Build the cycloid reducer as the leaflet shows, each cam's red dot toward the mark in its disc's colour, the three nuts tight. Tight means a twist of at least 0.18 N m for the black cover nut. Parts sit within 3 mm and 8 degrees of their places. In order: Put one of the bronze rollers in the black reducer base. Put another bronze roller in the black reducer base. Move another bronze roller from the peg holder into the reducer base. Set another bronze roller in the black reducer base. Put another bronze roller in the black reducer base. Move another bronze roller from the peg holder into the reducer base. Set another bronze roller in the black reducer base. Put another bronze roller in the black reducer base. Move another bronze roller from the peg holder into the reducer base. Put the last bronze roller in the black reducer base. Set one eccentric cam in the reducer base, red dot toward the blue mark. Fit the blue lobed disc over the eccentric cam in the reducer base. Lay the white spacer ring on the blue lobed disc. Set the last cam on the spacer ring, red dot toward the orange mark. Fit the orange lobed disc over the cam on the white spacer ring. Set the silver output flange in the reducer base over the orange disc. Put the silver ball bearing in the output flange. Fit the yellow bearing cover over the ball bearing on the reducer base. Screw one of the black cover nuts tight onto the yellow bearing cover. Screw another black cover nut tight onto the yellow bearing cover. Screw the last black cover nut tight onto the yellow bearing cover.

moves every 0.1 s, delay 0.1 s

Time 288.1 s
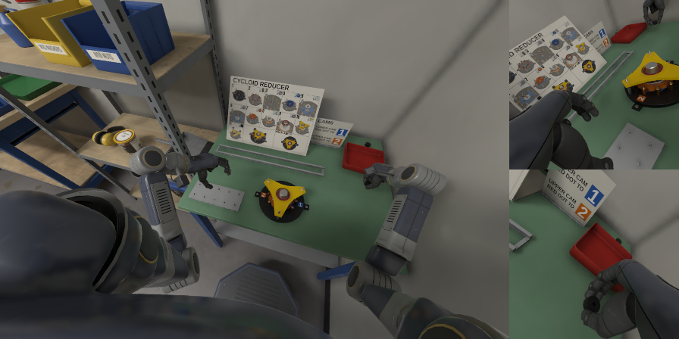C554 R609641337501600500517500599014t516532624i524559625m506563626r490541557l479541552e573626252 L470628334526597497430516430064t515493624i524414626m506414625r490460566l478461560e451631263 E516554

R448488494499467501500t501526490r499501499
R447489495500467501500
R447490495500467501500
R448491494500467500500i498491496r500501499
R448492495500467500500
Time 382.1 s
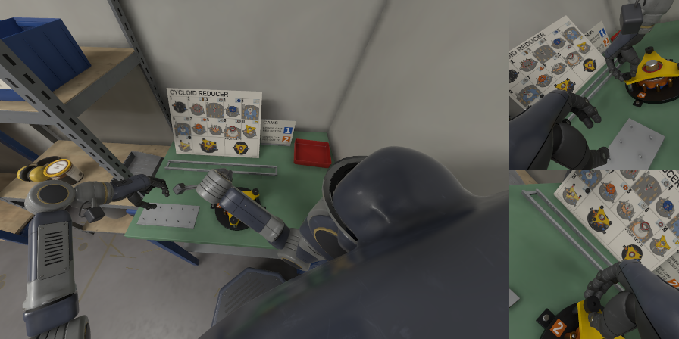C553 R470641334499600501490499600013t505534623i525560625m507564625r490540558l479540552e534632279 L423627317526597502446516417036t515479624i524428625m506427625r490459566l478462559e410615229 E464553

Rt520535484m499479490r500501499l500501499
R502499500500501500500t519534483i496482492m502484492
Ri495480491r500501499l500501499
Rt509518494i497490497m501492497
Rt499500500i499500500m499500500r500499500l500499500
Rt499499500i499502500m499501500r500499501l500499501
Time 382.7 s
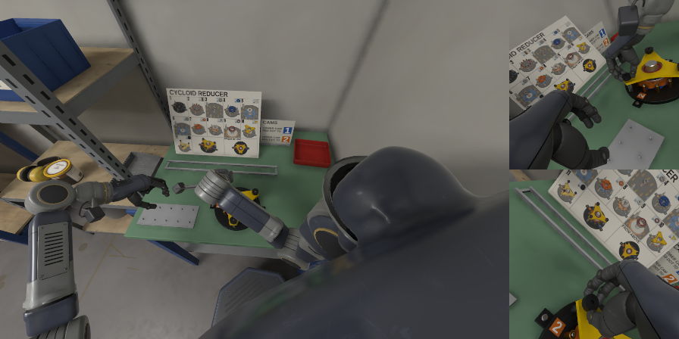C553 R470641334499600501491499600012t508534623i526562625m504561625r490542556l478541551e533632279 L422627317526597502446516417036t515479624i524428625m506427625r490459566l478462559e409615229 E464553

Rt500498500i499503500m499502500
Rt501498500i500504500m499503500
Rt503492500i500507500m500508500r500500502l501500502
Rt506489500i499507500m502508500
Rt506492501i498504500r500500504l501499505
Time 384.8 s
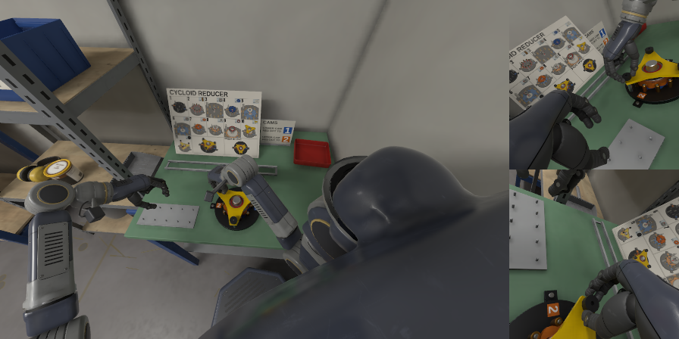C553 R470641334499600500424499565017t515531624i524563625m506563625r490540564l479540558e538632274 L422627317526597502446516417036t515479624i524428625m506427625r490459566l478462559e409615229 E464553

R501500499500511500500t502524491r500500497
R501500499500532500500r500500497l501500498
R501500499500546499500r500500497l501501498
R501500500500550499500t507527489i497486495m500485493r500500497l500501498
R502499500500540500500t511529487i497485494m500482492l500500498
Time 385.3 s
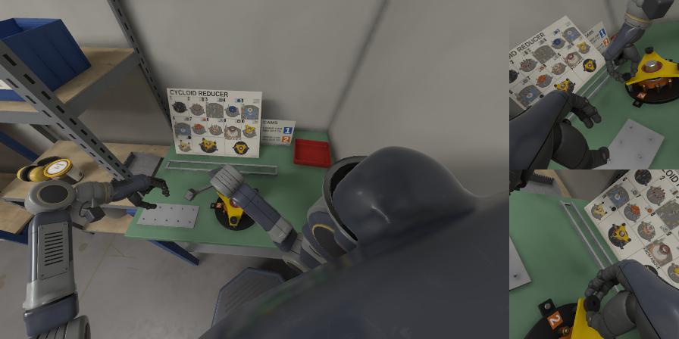C553 R470641334500600500474500597014t507533623i525561625m506563625r490540560l479540554e536632277 L422627317526597502446516417036t515479624i524428625m506427625r490459566l478462559e409615229 E464553

R502498500500520501500t514532485i496484494m500481491r500501497l500500498
Rt517532485m499480490l500501498
R503499499t518532485
Rt519532485r499501499l500501499
Rt510517495i499492497m498489496r500501500
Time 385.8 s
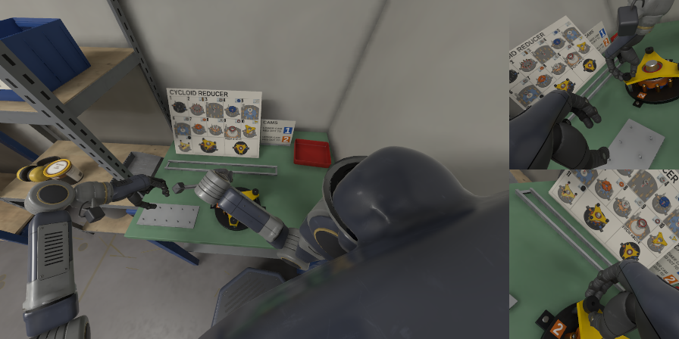C553 R470641334499600501491499600014t505534622i524561625m508564626r490542557l478542552e534632279 L422627317526597502446516417036t515479624i524428625m506427625r490459566l478462559e409615229 E464553

Rt499500500i500499500m501500500r500500501l500499501
Rt500499500i500501500m501501500l500499501
Rt500497500i499503500m501502500r500499500
Rt501496500i499503500m500503500
Rt503491501i500507500m499507500r500500502l501500501
Rt506491501i500510500m498507499r500498503l500500502
Rt507493501m498503499r500499505l501498503
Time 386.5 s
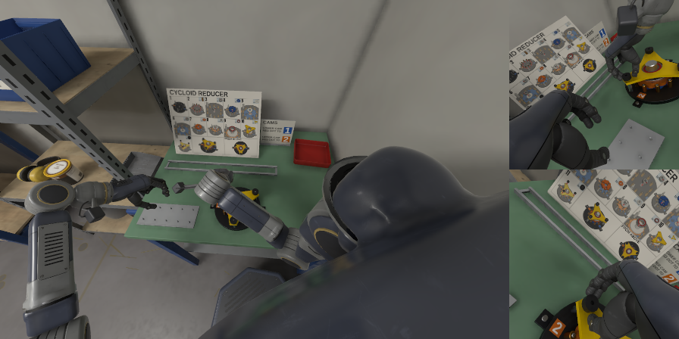C553 R470641334499600500491499600029t507526623i524568625m508571626r491541558l478541553e533632279 L422627317526597502446516417036t515479624i524428625m506427625r490459566l478462559e409615229 E464553

Rt506497501i499502500l501497503
Rt504499501m499499500l501498503
R501496499i500498500r500500502l500500502
R501490499r500500502
R505486500t501500500l500500501
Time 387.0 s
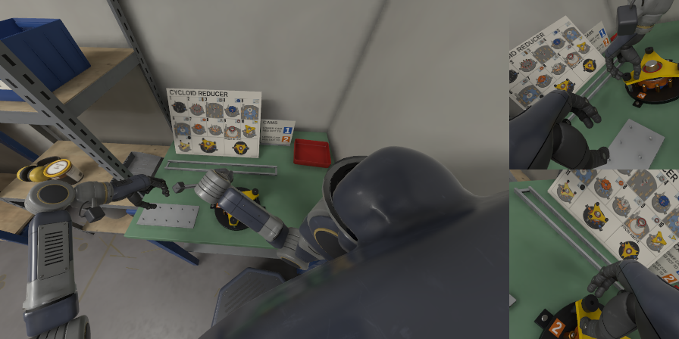C553 R470640334499600500491500600036t514521624i524572625m506572625r491540563l479538557e532631280 L422627317526597502446516417036t515479624i524428625m506427625r490459566l478462559e409615229 E464553

R513483502500499501500r500500502l500500501
R526483506499498502500l500500501
R540485508498496504500r499501501l500501501
R548487510497496505500
R551490511497496505500
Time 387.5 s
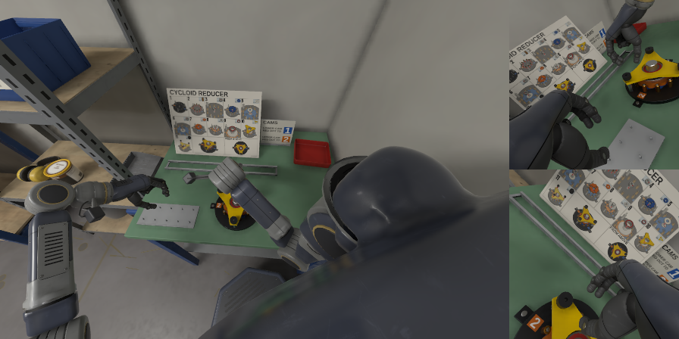C553 R483631337495600498487501599036t515521624i524572625m506572625r490540566l479539559e537632276 L422627317526597502446516417036t515479624i524428625m506427625r490459566l478462559e409615229 E464553

R551492511498496505500
R551494511498496505500
R551495510498496505500
R551496510498496505500
R551496511498496505500
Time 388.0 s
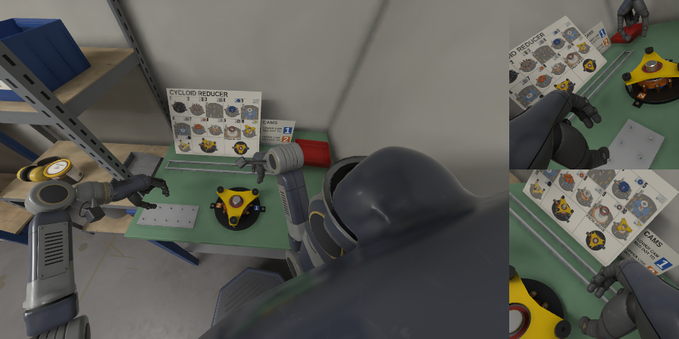C553 R511628343485599493479504598036t515521624i524572625m506572625r490540566l479539559e538632271 L422627317526597502446516417036t515479624i524428625m506427625r490459566l478462559e409615229 E464553

R551497511499496505500
R546498510499496505500
R537498507498496504500
R524499504499498502500
R510499501
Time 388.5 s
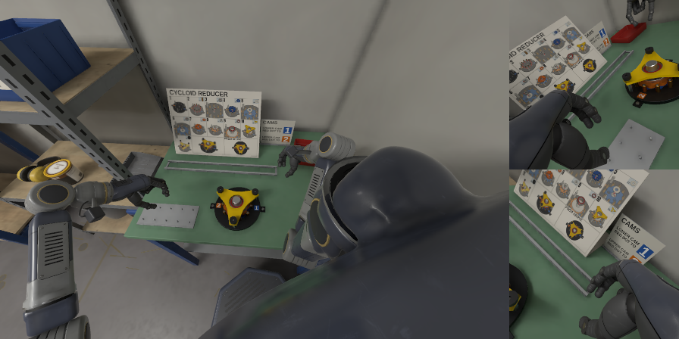C553 R533626348477597489472504596036t515521624i524572625m506572625r490540566l479539559e536632281 L422627317526597502446516417036t515479624i524428625m506427625r490459566l478462559e409615229 E464553

R502499499500500500500
hold
hold
R500500500
hold
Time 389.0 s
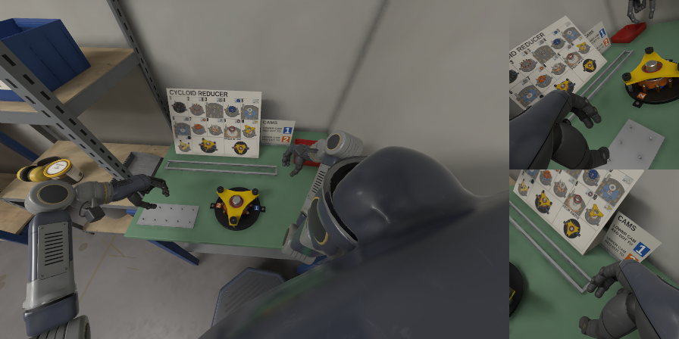C553 R536626349476597489472504596036t515521624i524572625m506572625r490540566l479539559e536631282 L422627317526597502446516417036t515479624i524428625m506427625r490459566l478462559e409615229 E464553

hold
hold
hold
hold
hold
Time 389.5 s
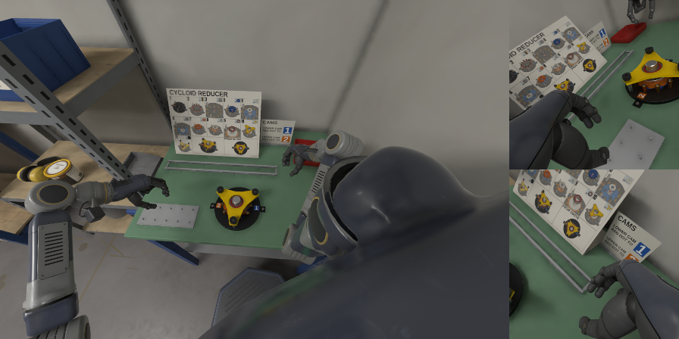C553 R536626349476597489472504596036t515521624i524572625m506572625r490540566l479539559e536631282 L422627317526597502446516417036t515479624i524428625m506427625r490459566l478462559e409615229 E464553

hold
hold
hold
hold
hold
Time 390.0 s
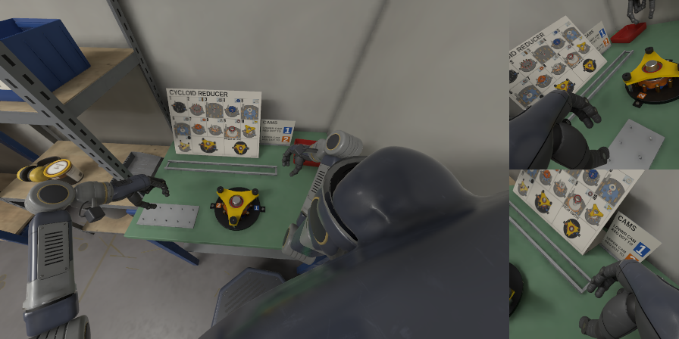C553 R536626349476597489472504596036t515521624i524572625m506572625r490540566l479539559e536631282 L422627317526597502446516417036t515479624i524428625m506427625r490459566l478462559e409615229 E464553

done
